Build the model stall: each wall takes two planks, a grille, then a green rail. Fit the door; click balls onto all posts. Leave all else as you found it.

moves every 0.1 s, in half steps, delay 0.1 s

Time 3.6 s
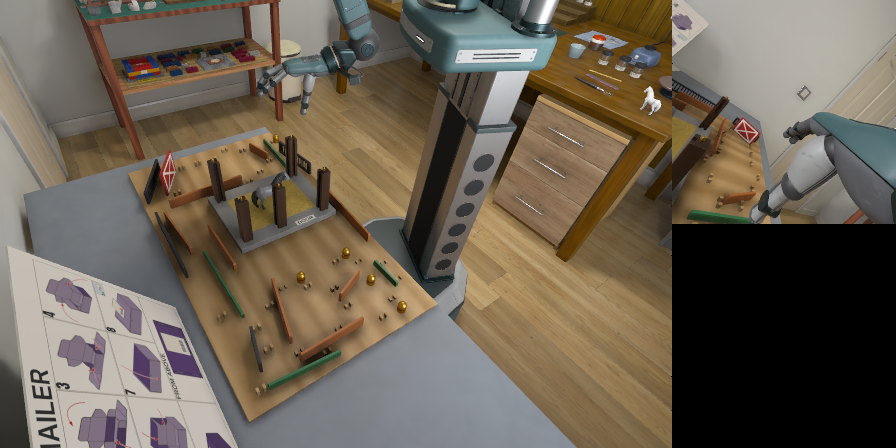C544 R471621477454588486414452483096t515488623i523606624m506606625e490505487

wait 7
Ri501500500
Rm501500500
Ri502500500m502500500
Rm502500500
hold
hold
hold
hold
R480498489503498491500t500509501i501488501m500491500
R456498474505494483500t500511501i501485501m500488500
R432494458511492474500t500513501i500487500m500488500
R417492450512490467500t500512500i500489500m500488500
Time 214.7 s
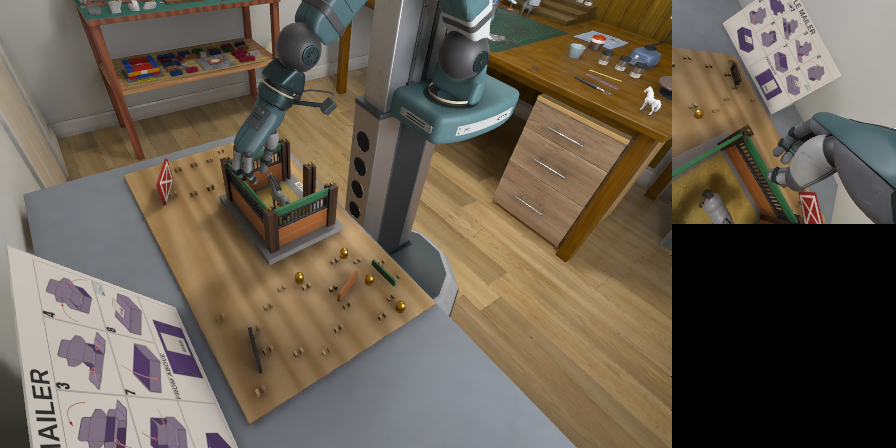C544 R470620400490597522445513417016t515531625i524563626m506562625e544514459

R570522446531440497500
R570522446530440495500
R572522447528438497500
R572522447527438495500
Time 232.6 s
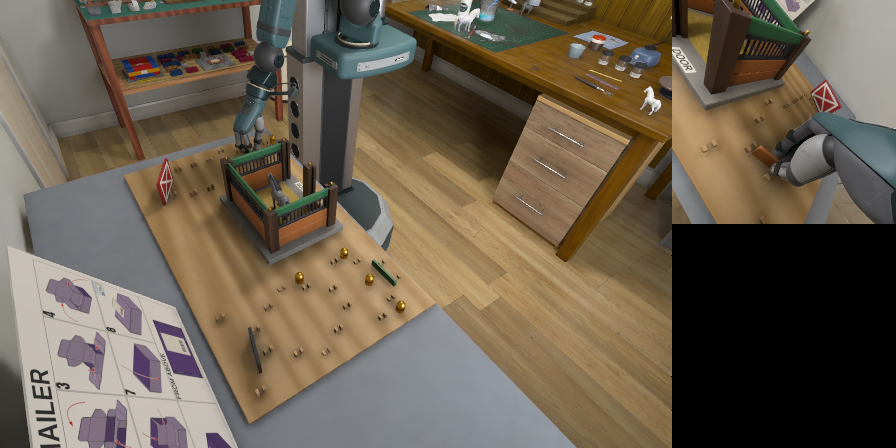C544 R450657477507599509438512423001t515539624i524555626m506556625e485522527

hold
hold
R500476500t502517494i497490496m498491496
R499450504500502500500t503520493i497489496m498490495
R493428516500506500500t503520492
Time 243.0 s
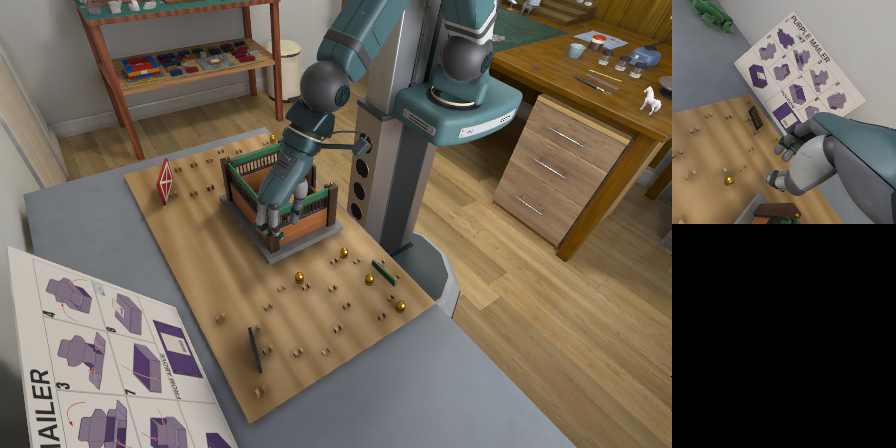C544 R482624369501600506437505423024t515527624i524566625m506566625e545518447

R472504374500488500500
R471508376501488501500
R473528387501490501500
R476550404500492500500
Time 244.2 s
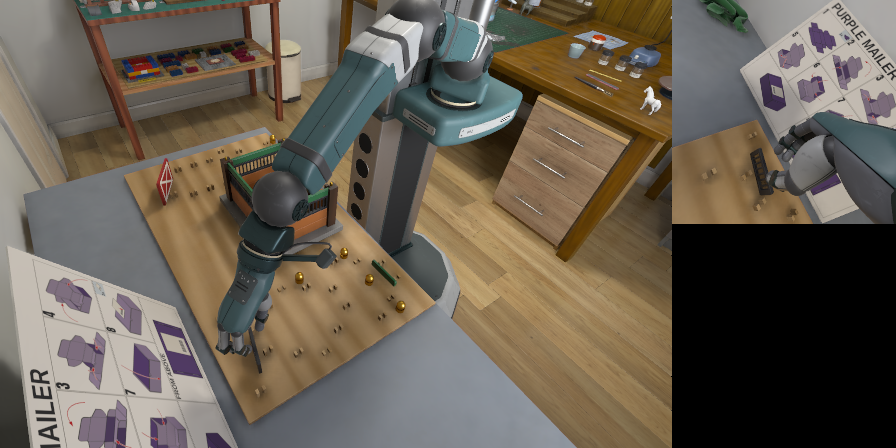C544 R472645331501600508447507416024t515527624i524566625m506566625e532556419

R499516499
R499532499499498501500
R499540499
R500536500501498501500
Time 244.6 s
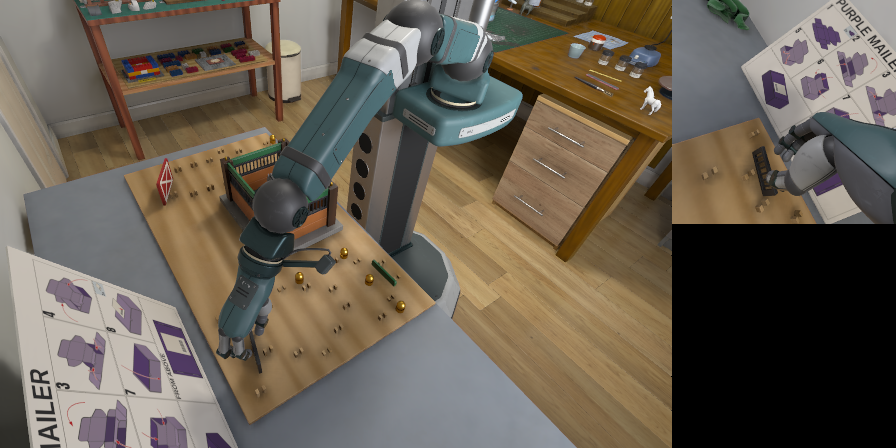C544 R472650331500600508447507415024t515527624i524566625m506566625e531558418

R500530500
R500526500
R500514500
hold
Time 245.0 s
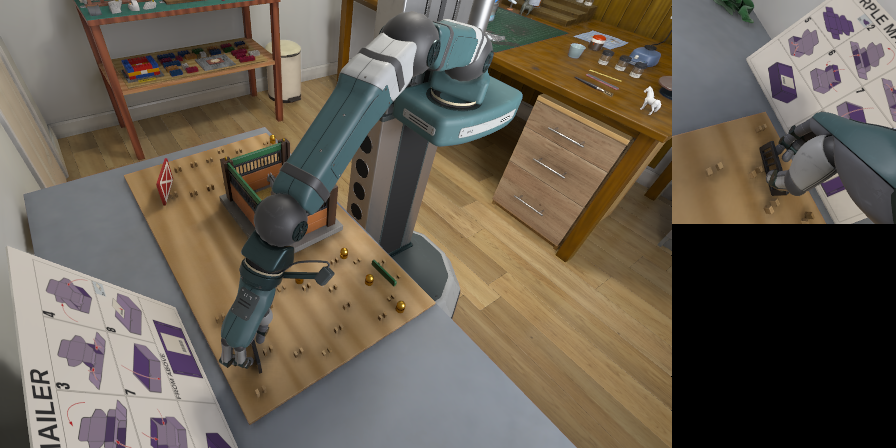C544 R472656331500600509448507415024t515527624i524566625m506566625e530562417

hold
Rt500505500i500495500m500495500
hold
Rt500505500i500494500
Rt500504500i500494500m500495500
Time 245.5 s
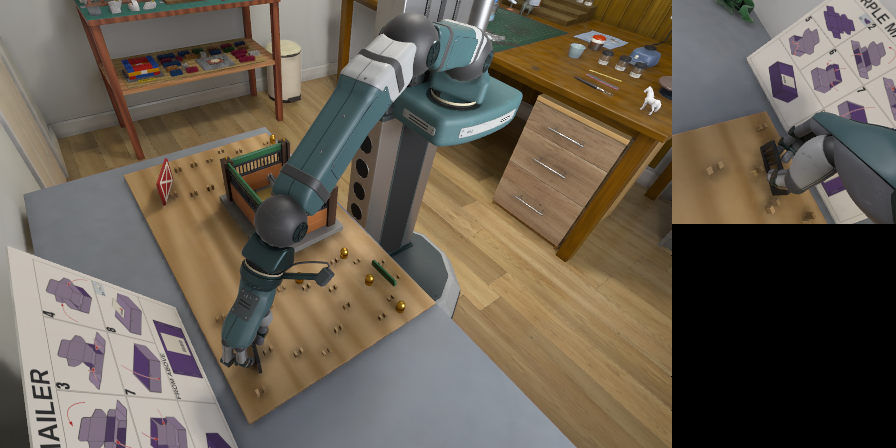C544 R472656331500600509448507415018t515530624i524563626m506563625e530562417

Rt500504500i500494500m500495500
Rt500504500i500494500m500495500
Rt500504500i500494500m500495500
Rt500504500i500494500m500495500
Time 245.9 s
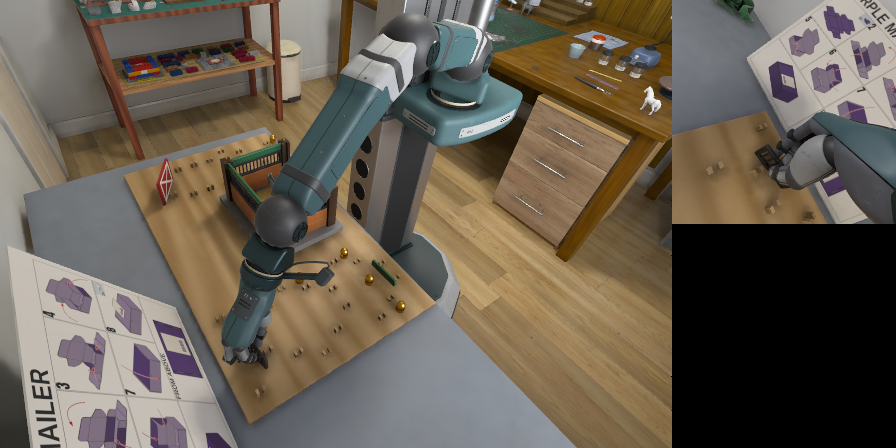C544 R472656331500600509448507415007t515535624i524556626m506557625e530562417

Rt500501500m500495500
Rt500503499i499497499m500499499
Rt501509497i498495498m500498498
Rt502516495i498494497m500496497
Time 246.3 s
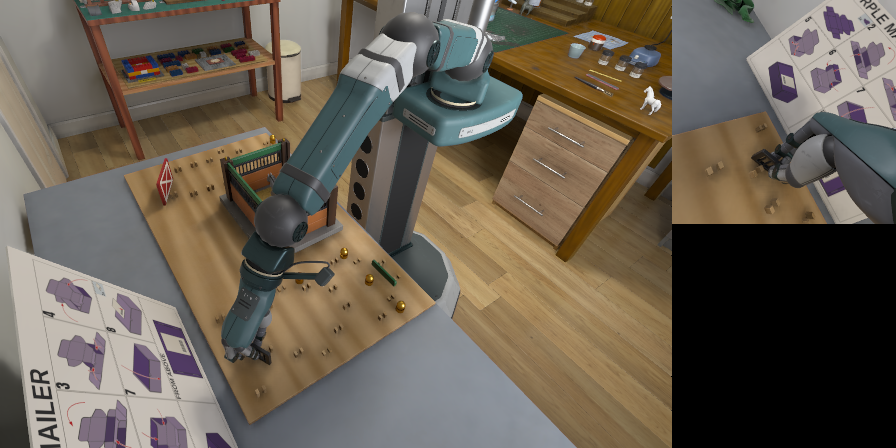C544 R472656331500600508448507415003t515535625i524552626m506554626e530562417

Rt502516494i498493497m500494497
Ri498492497m499493497
hold
hold
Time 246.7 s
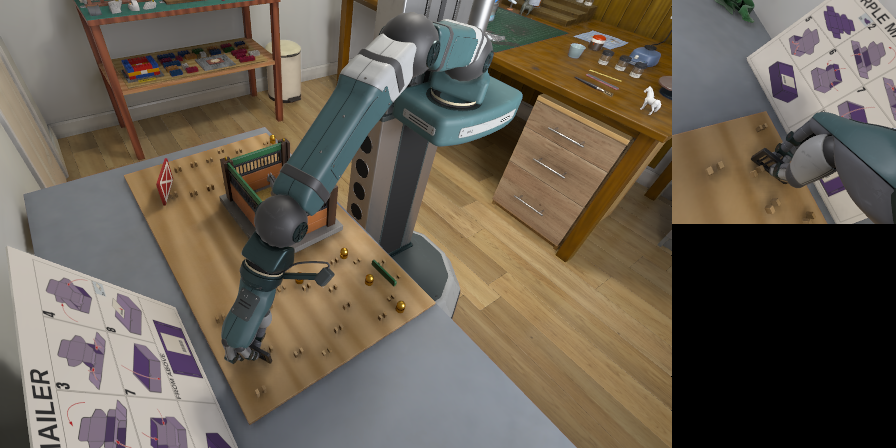C544 R472656331500600509448507415001t515538624i524553626m507554625e530562417

R500472503t502519493i497489495m500491495
R500446511500502500500t503520492m500490495
R502442547497506500500
R505456583497508500500t503521492
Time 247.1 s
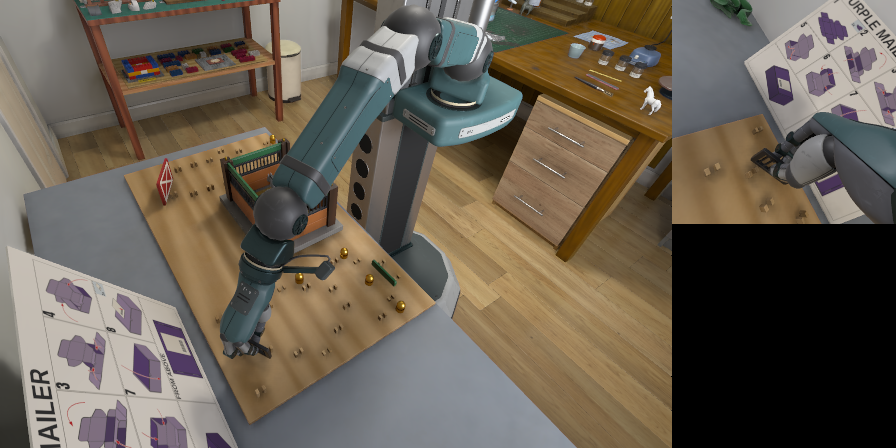C544 R472651331500600508447507415000t515538624i524552626m507554625e531558418

R507472610497510500500
R507482616499512501500
R505492598500512500500
R504494571500508500500
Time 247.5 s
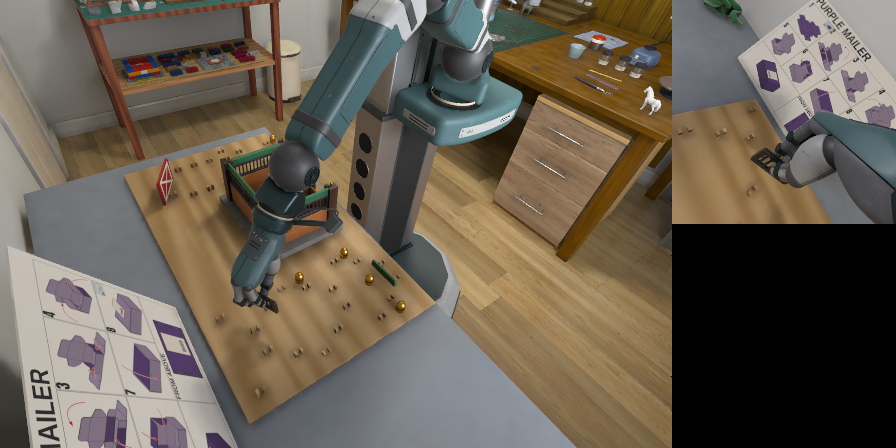C544 R474644351499600506441504419000t515538624i524552626m507554625e534539429

R499498538
R499500513501502499500
hold
R500500500
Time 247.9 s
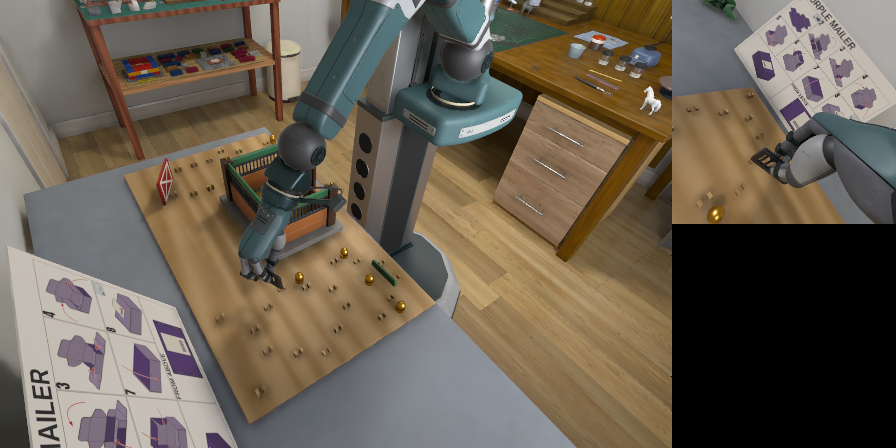C544 R474643361499600506438504421000t515538624i524552626m507554625e535534434

B501500500
B510500500
B523500500
B533500500
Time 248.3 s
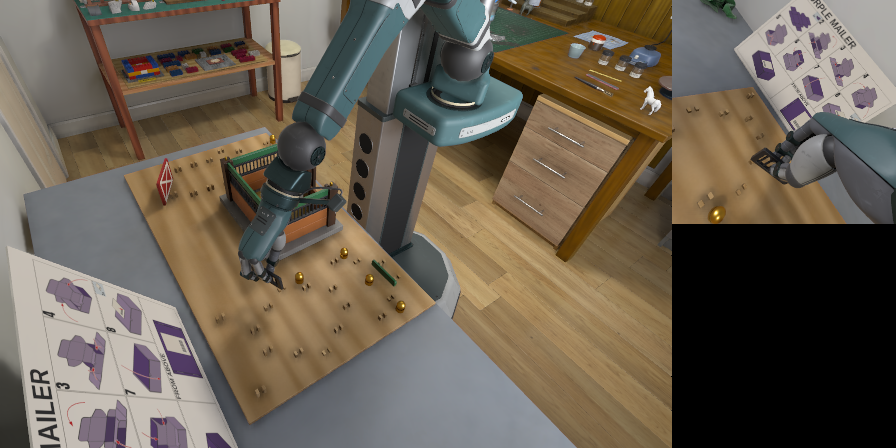C544 R475643360500600506438504422000t515538624i524552626m507554625e535534433

B532500500
B519500500
hold
hold
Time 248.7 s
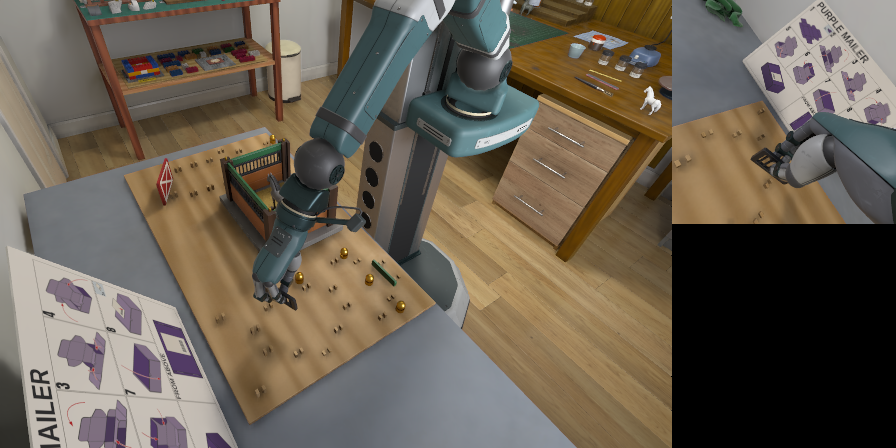C544 R482643350500600506438505422000t515538624i524552626m507554625e542534423

hold
hold
hold
R499500501
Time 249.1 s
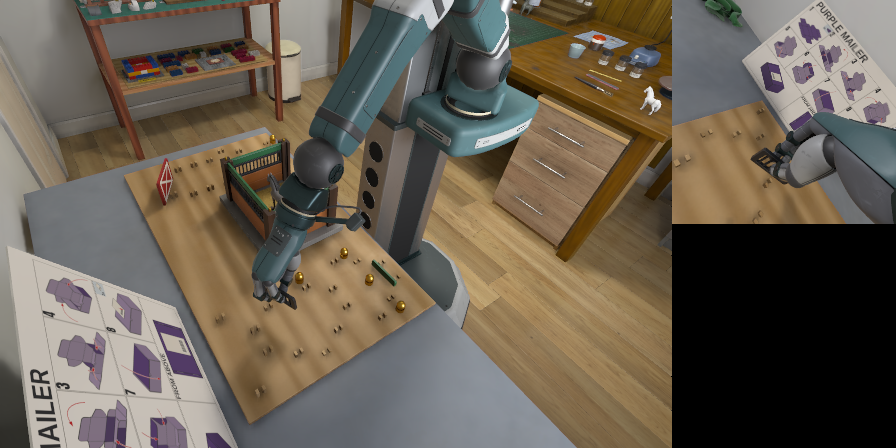C544 R482643350500600506438505422000t515538624i524552626m507554625e542534424

hold
hold
hold
R501474504t504520492m498489494
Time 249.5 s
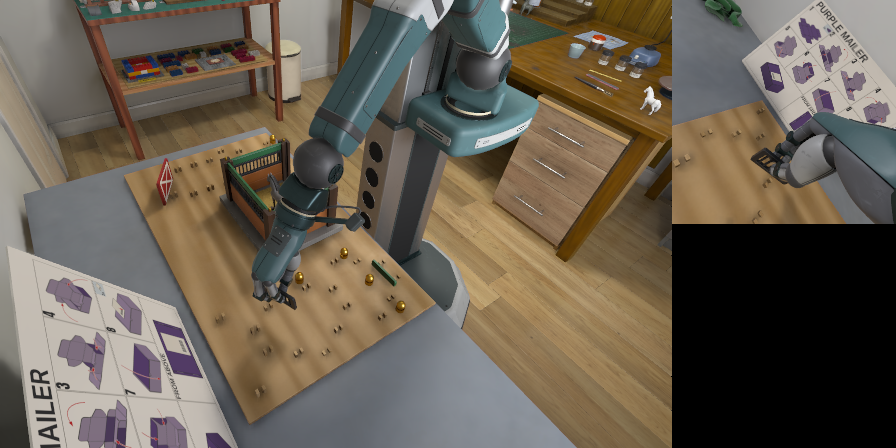C544 R481643351500600506438505422000t515538624i524552626m507554625e542534424

R503448511
R509432540499504501500
R513434569496508501500
R519440597496510501500
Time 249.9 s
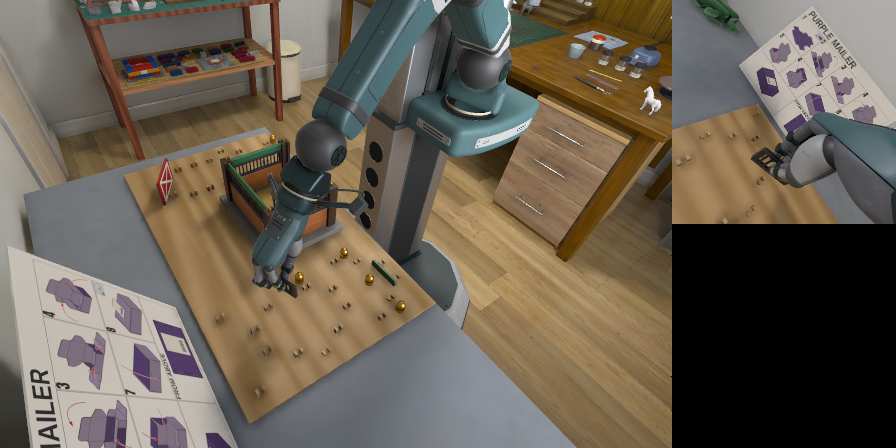C544 R482635354499600506437504422000t515538624i524553626m506554625e545528428

R524450610497512503500
R525454617497514503500
R524456619497516503500
R524456621497516503500
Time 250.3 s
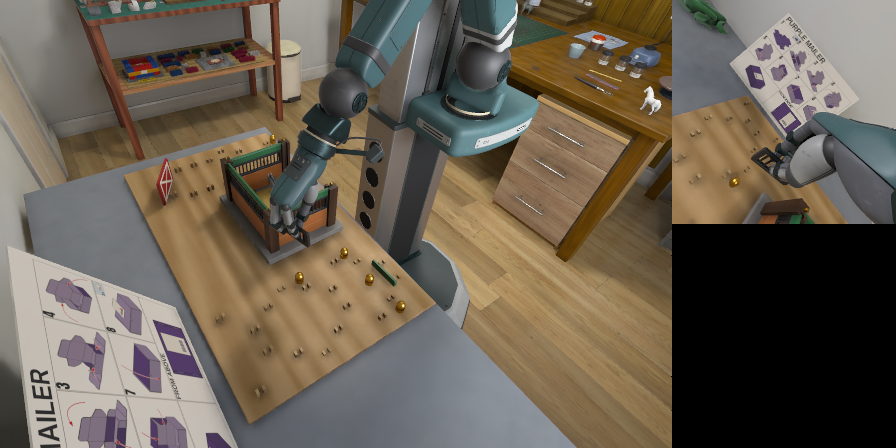C544 R488622378497600502430499429000t515538624i524553626m506554625e558511448

R524456621499518501500
R522456620499520501500
R521460619497520503500
R518486610499520504500
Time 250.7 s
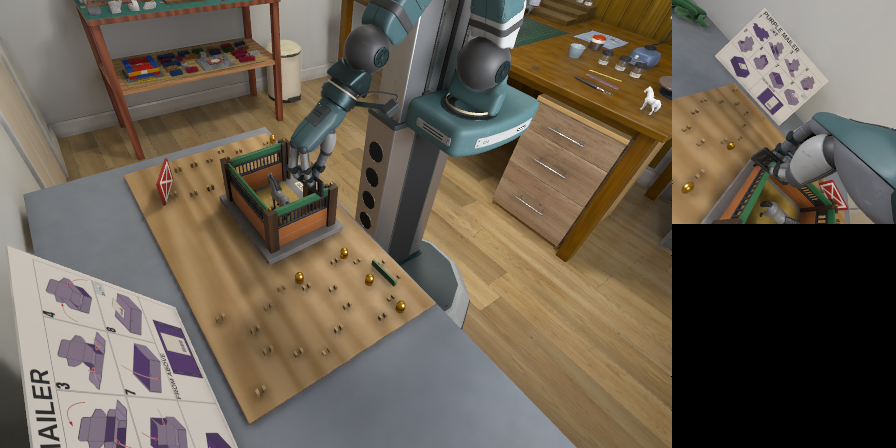C544 R493614399496600500422496437000t515538624i524553626m506554625e569506461

R516514595500518503500
R509538559500512500500
R502546527
R497534509
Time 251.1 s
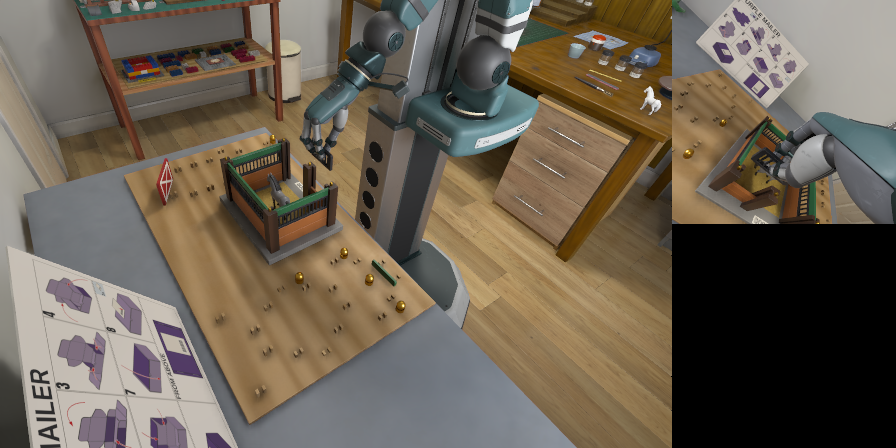C544 R497615417493600498415493447000t515538624i524553626m506554625e578504468

R497514503
hold
hold
R497512500504496501500
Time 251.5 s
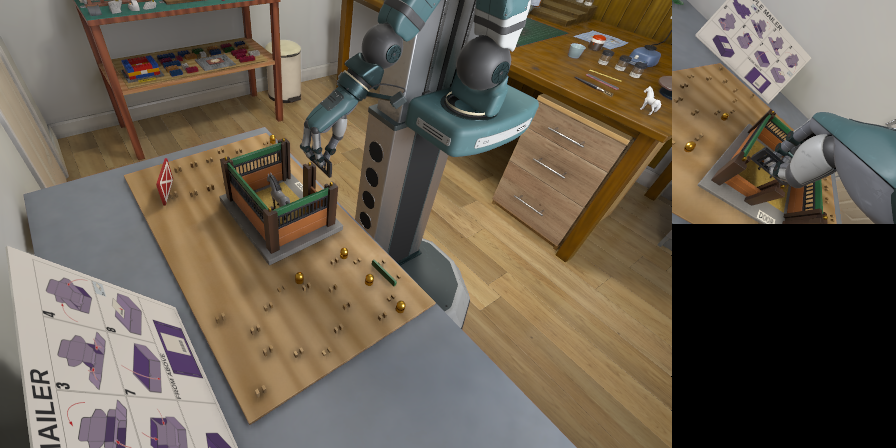C544 R497620418493600499415494448000t515538624i524553626m506554625e574504467

R497522500506494503500
R497524500504494501500
R500516500
R501508499500500500500
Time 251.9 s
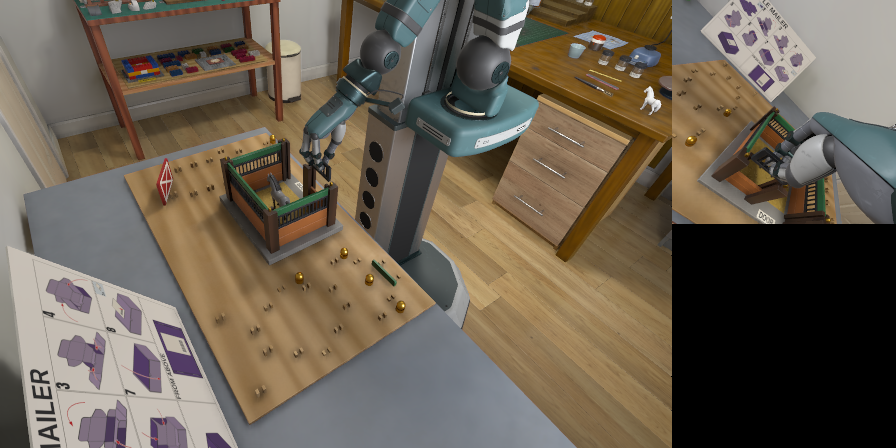C544 R496623418493600501417495445000t515538624i524553626m506554625e571505465

R501504496
R497502497
R494502500
R500502506
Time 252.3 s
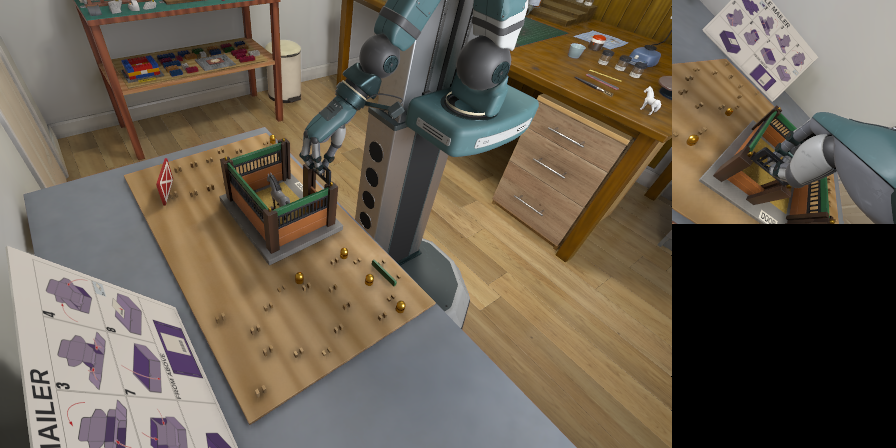C544 R496625418493600501417495445000t515538624i524552626m506554625e570505464

R506502506
R504502501
R501502496
R499504496
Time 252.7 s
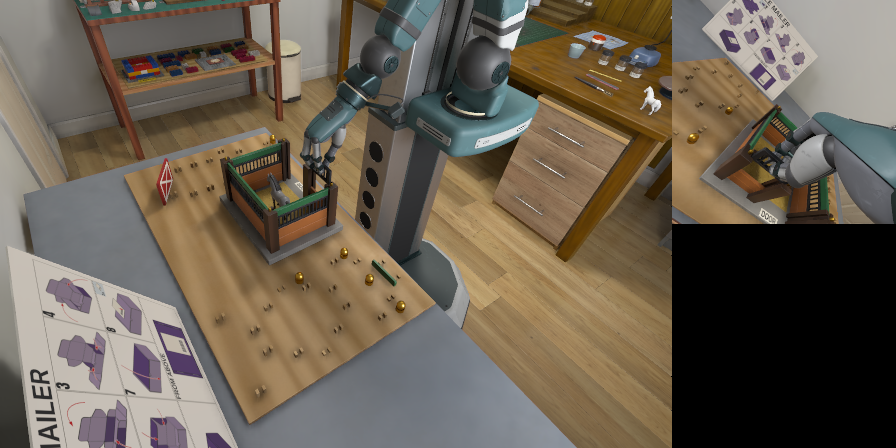C544 R497625418492600501417494445000t515538624i524553626m506554625e570505464

R499506501
hold
R500502500
hold
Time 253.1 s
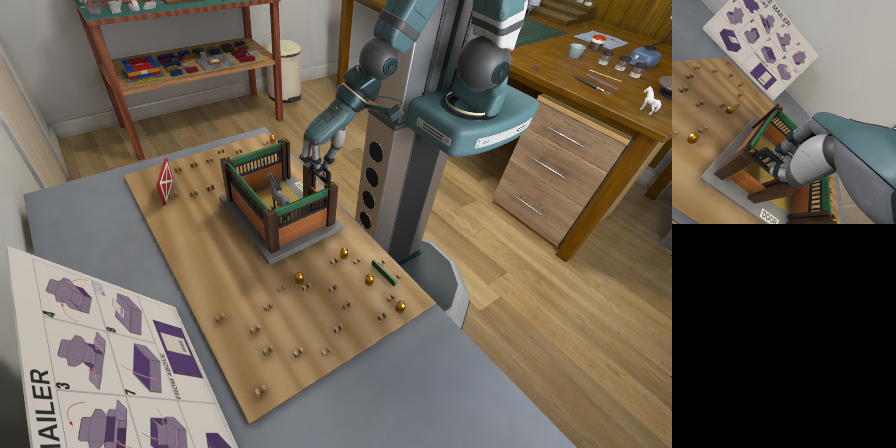C544 R496626418493600501417495445000t516538624i524553626m506554625e569505464

hold
R500510500
R501522501
R501536501
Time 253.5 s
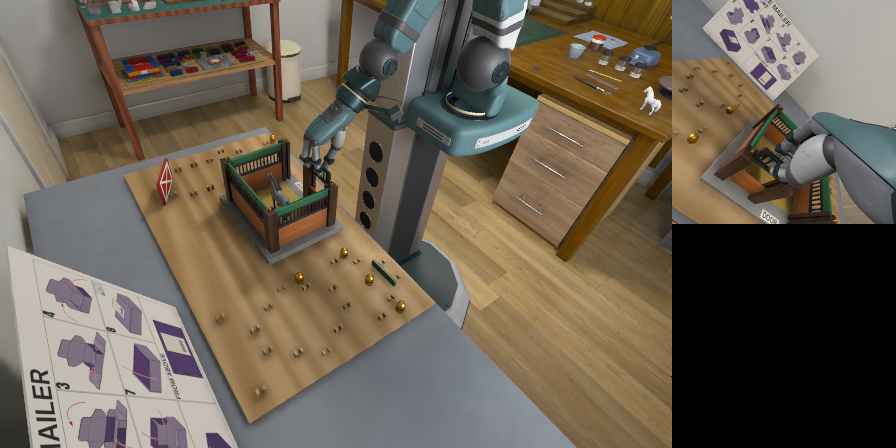C544 R496627418492600501417494445000t516538624i524553626m506554625e568505463

R500542500
R500540500
R500532500
R500520500
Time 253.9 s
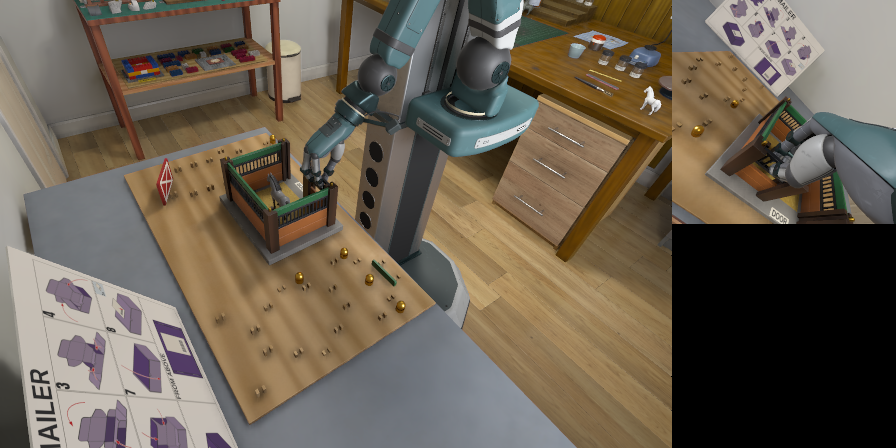C544 R497635418493600501417495445000t516538624i524553626m506554625e560508458

R500512500t502515494i498492497m499493496
R500506500t500505498i499497499m500497499
Rt500499500i500501500m500501500
Rt500497500i500503500m500503500
